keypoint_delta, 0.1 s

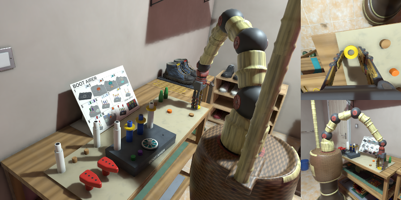R 359 708 1357, 0 100 -1, -62 -1 -78, 50. Camera 741, 3 45 89, 100 -6 0

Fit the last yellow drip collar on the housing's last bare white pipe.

R495478494494500493505500507
